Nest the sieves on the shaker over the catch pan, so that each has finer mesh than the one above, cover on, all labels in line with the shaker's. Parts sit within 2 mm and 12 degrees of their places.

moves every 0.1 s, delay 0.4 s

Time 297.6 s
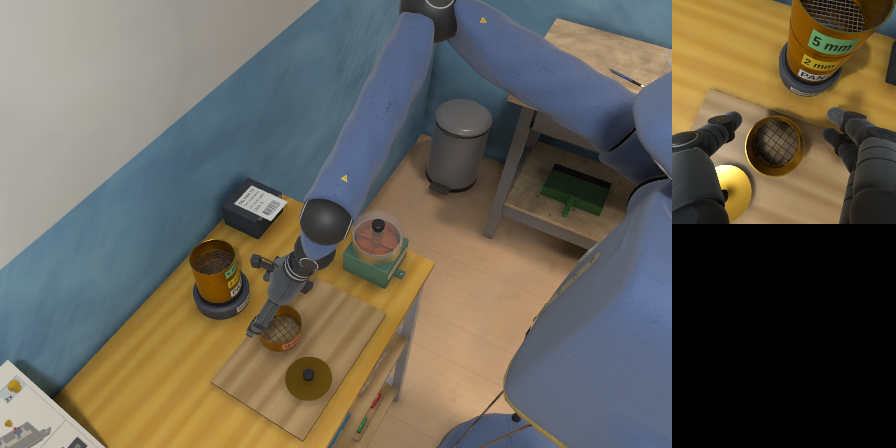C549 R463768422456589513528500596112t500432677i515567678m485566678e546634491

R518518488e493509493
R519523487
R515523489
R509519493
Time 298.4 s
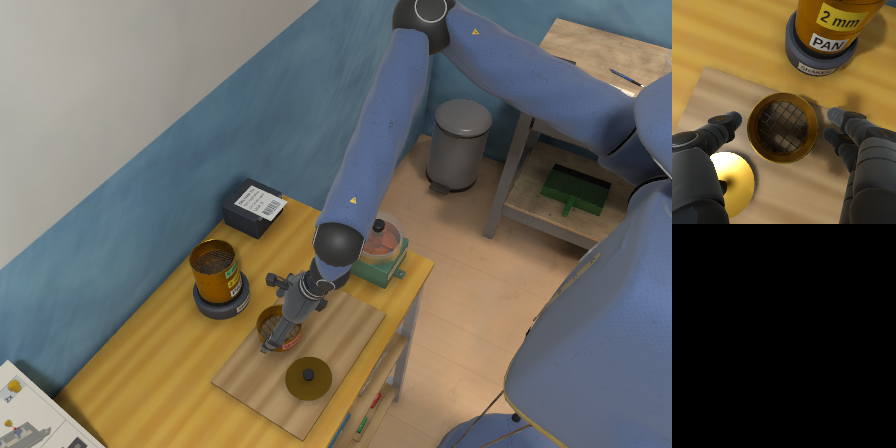C549 R471778417456589513528500596112t500432677i515567678m485566678e542639488

Ri500496500m500496500
Ri500496500m500496500
Rt500501500i500496500m500496500
Rt500503500i500496500m500496500
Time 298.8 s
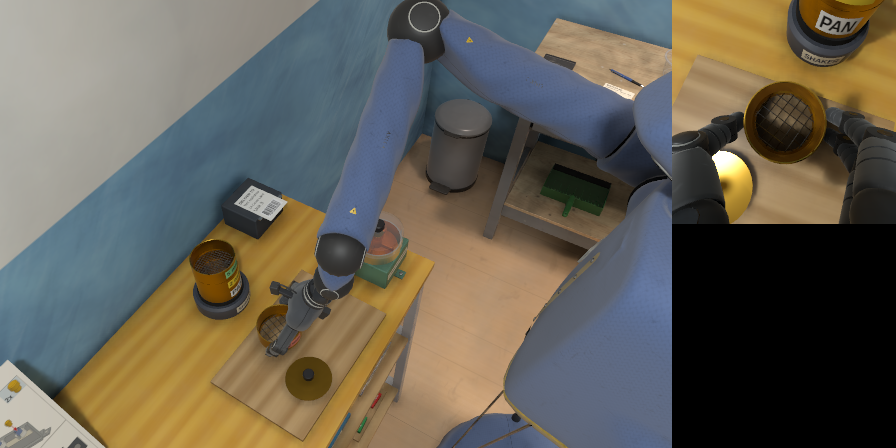C549 R472783416456589513528500596101t500440677i515564678m485563678e541643487

Ri500496500m500495500
Rt500506500i500495500m500495500
Rt500518499i500486499m500486499
Rt500530497i500478499m500478499
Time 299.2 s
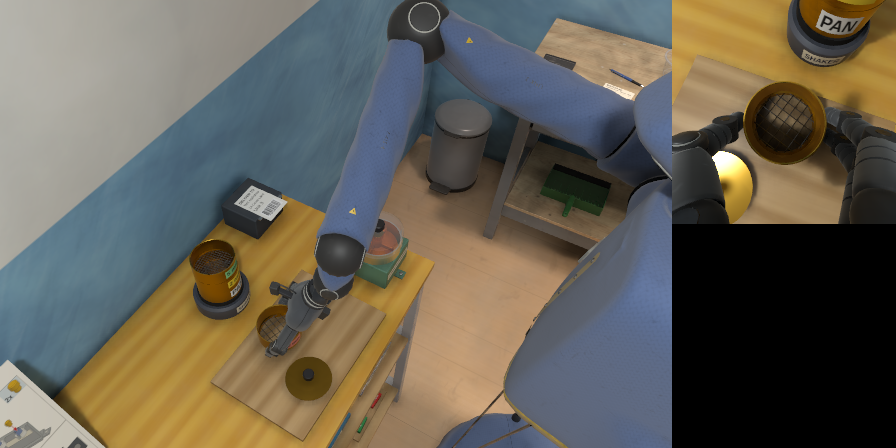C549 R472783416456589513528500596097t500439677i515559678m485559678e541643487

Rt500531496i500477498m500477498
Rt500533496i500474498m500474498
R501498500t500533495
R501487500
R500471499500498500500
R499458501500494500500
R497452504500490500500
R492451509500487500500e527471525
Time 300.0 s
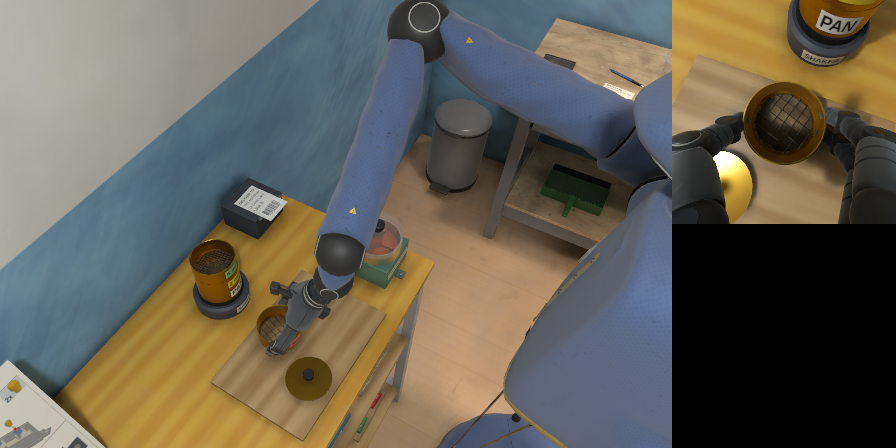C549 R472783416456589513528500596092t500442677i515557678m485557678e541643487

R488453513500485499500e529474528
R484456517500484499500e529480530
R480459520500484500500e528486530
R476464522499485500500e524491526
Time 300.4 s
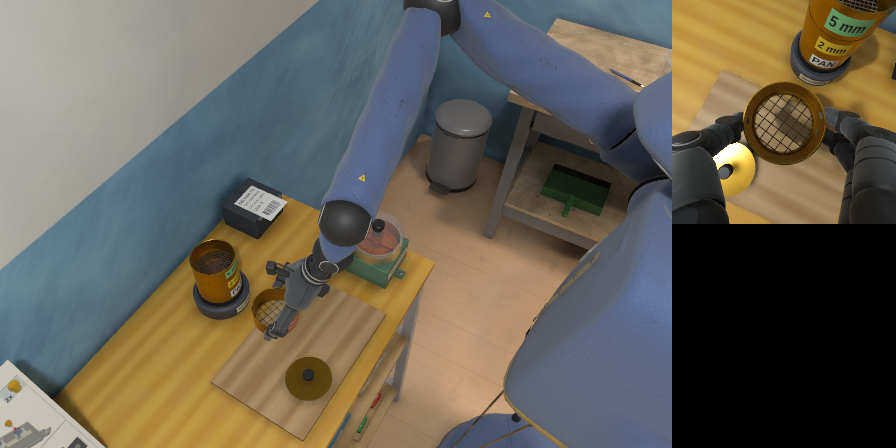C549 R470764418454589508517500599092t500442676i515557678m485557678e548632492

R472469523499486500500
R472481521500490500500
R475496516500494500500
R484502508
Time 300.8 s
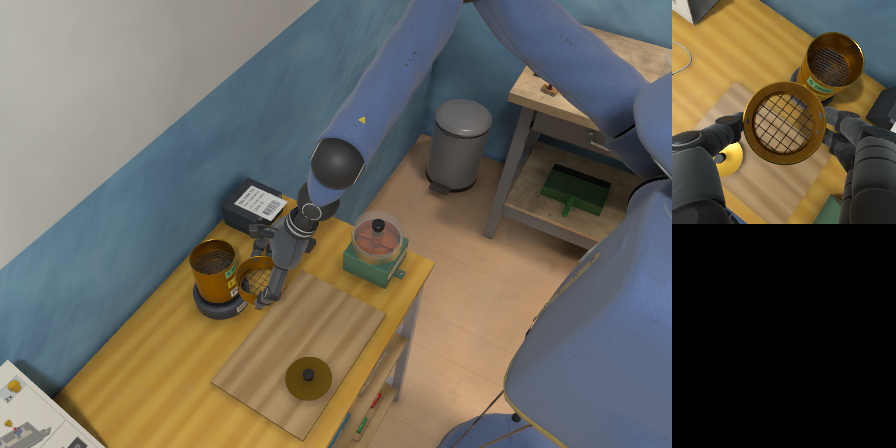C549 R463746426454589497492499600092t500442676i515557678m485557678e560621504

R494501502
hold
R501498498500500501500
R500499499
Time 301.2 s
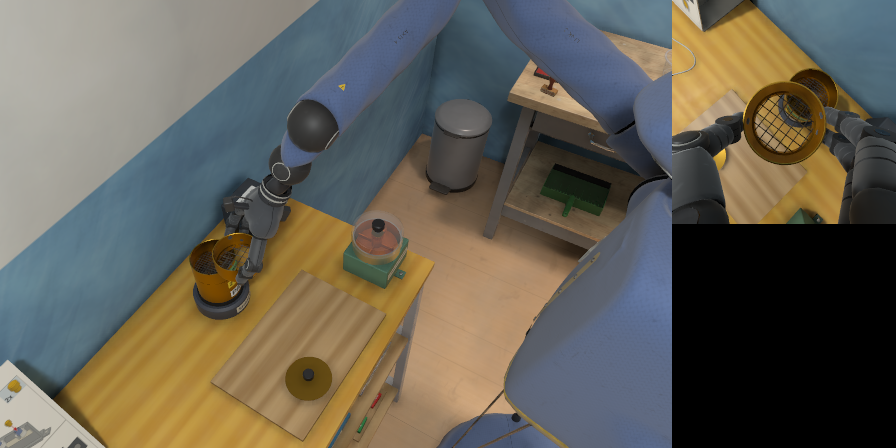C549 R451740435456589490479500598092t500442676i515557678m485557678e565621509

R491501504
R477502512
R472504515
R474505513
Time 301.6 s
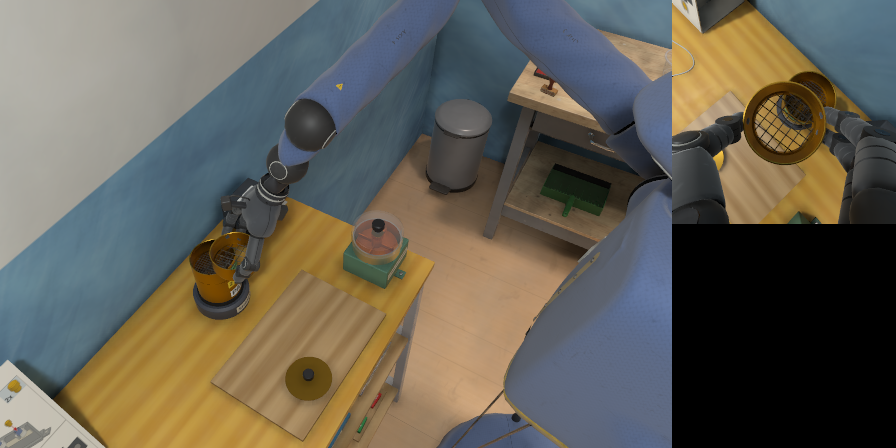C549 R450740435455589490479500598092t500442676i515557678m485557678e565622510

R481505509
R488503506
R494502502
R498501500
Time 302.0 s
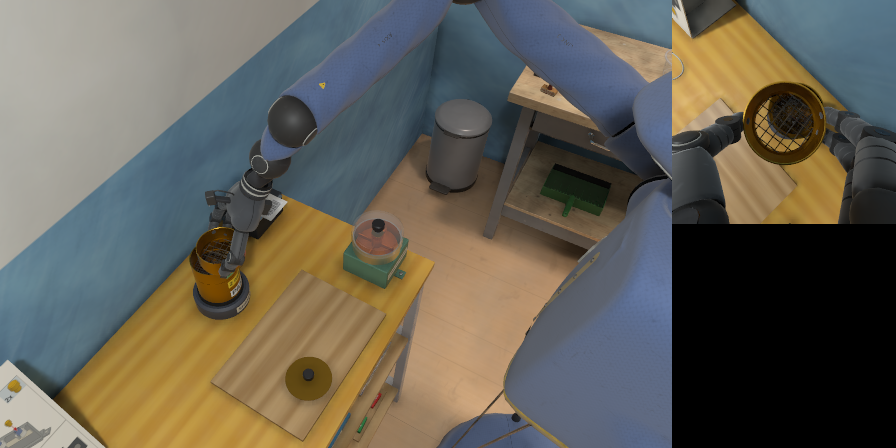C549 R441742441455589490479500598092t500442676i515557678m485557678e562625509

R499503499
R500504499
R500506499
R501506499
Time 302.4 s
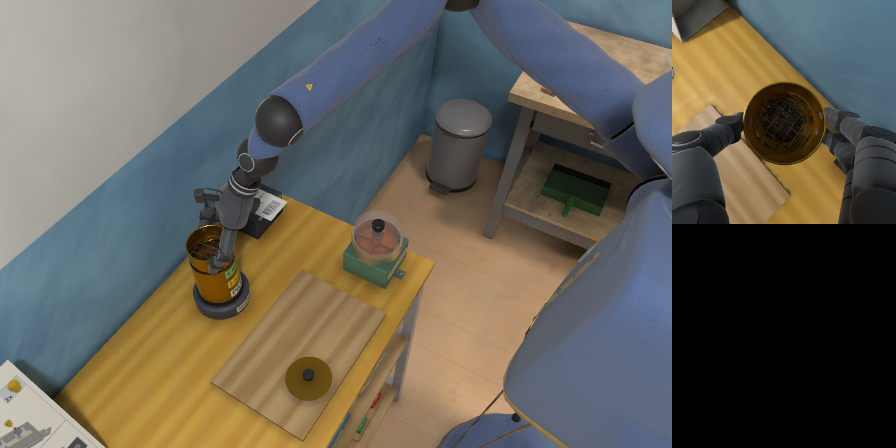C549 R436744444455589490479500598092t500442676i515557678m485557678e560628508

R501504499
hold
hold
R500499498t500529496i500477498m500477498
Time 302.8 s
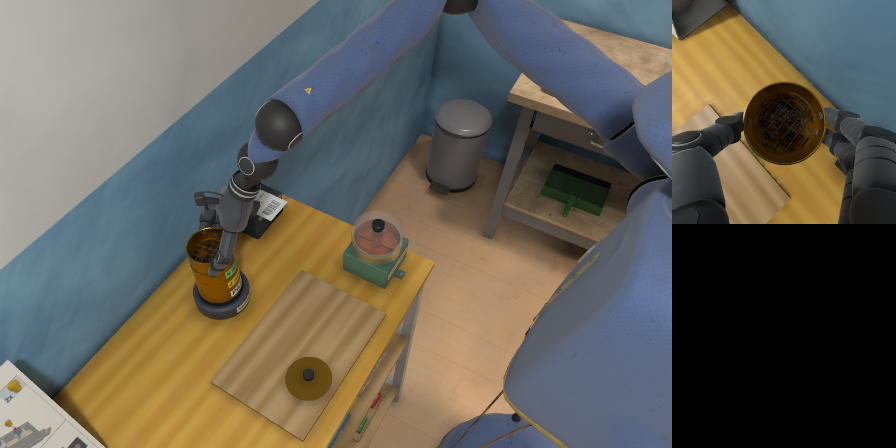C549 R436747444455589490479500598092t500442676i515557678m485557678e559630508

Rt500513500i500489500m500489500
Rt500499500i500501500m500501500
Rt500498500i500502500m500502500
Rt500498500i500503500m500503500
Rt500497500i500504500m500504500
Rt500492500i500508500m500508500
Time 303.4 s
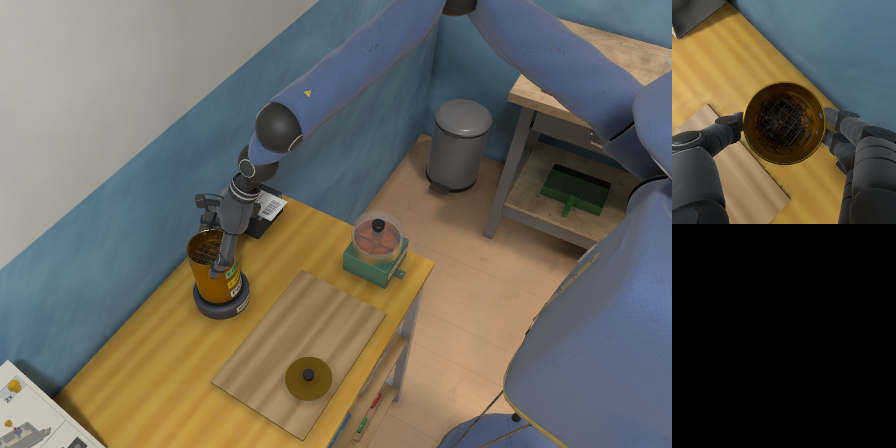C549 R436748444455589490479500598096t500440677i515558678m485558678e559631508

hold
Rt500495500i500504500m500504500
Rt500499500
hold
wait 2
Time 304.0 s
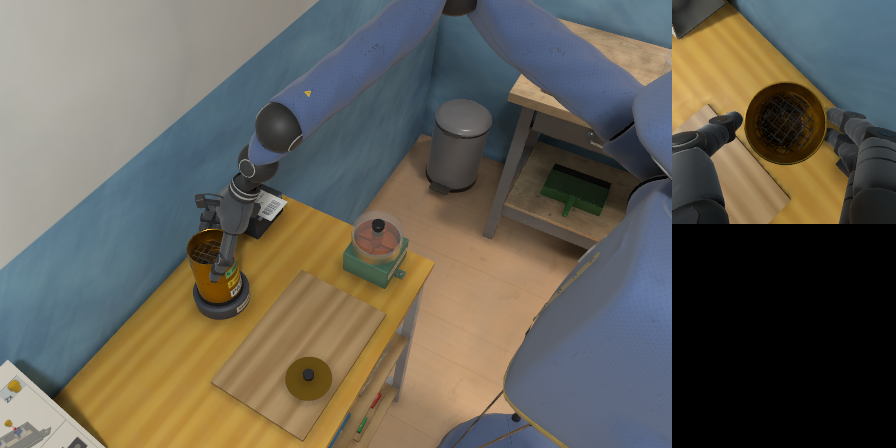C549 R436748444455589490479500598112t500432677i515566678m485566678e559631508

hold
R501481498
R502462497t500505500i500496500m500496500
R508454491501500498500t500513500i500488500m500488500e508471490
R515456482501500496500
R524471472501500495500i500488500m500488500
R531491465501500495500t500504500i500488500m500488500
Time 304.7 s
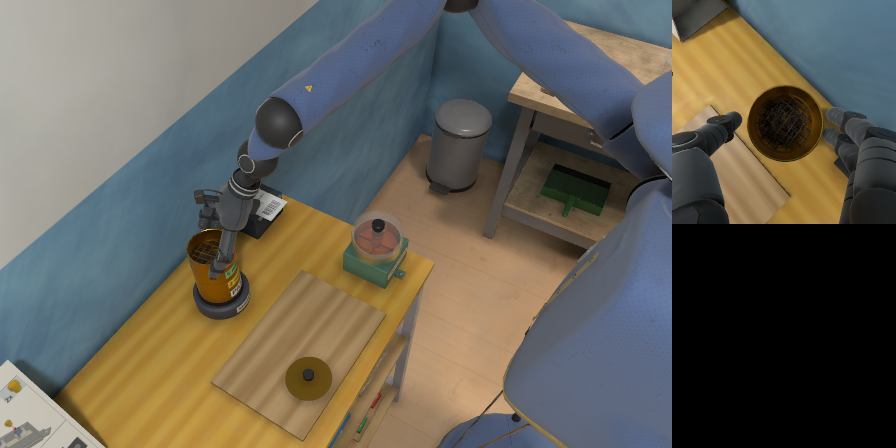C549 R436742444455589490479500598112t500432677i515566678m485566678e560629508

R533509463501499494500t500503500i500488500m500488500
R532521464502499494500t500505500i500488500m500488500
R530529466502500494500t500509500i500488500m500488500
R528532468501500493500t500512500i500488500m500488500
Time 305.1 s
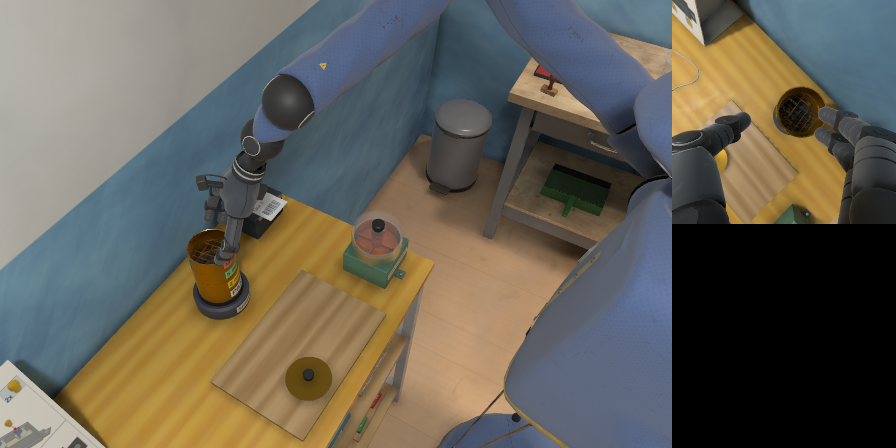C549 R444727434459591491479500598086t500444677i515553678m485553678e564616504

R527534469501499493500t500512500i500488500m500488500e482513482
R527537470502499493500t500512500i500495500m500495500
R526537471502500494500t500512500i500495500m500495500
R526536472501500495500t500501500i500499500m500499500
